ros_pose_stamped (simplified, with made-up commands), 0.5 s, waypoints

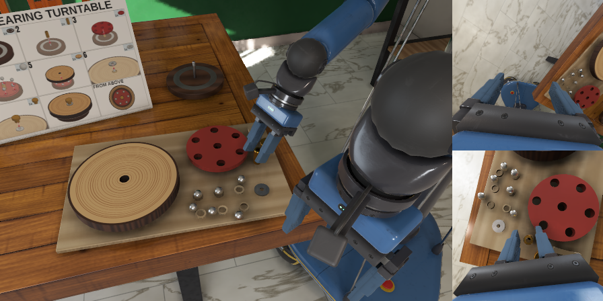R 414 -149 49, 48 0 -87, 1 -100 0, 34. L 554 159 211, 10 -9 -99, 9 -99 10, 94. Base. Camera 760 265 584, -38 -60 -70, -84 55 -1
right_pose: {position: {x: 0.4142, y: -0.1488, z: 0.0486}, orientation: {x: 0.968, y: 0.004, z: 0.250, w: 0.001}}
right_gripper: {position: 0.0337}
left_pose: {position: {x: 0.5535, y: 0.1586, z: 0.2110}, orientation: {x: 0.997, y: 0.045, z: 0.049, w: 0.047}}
left_gripper: {position: 0.0940}
base: {forward: 0.0000, left: 0.0000, turn_left: 0.000}

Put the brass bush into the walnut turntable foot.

right_pose: {position: {x: 0.4138, y: -0.1489, z: 0.0484}, orientation: {x: 0.968, y: 0.004, z: 0.250, w: 0.001}}
right_gripper: {position: 0.0127}
left_pose: {position: {x: 0.5533, y: 0.1584, z: 0.2111}, orientation: {x: 0.997, y: 0.045, z: 0.049, w: 0.046}}
